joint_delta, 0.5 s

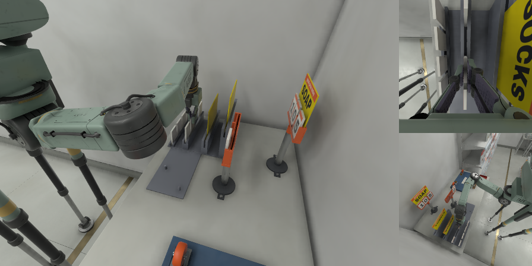R joints 13 104 -85 110 -77 78 9, 562 368 110, 0 21 -98, 100 -3 0, 6. Torso joints 619. Base. Camera 760 -304 562, -19 77 -61, 97 25 2

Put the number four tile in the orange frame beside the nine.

R503542562463562552480494 B500500500
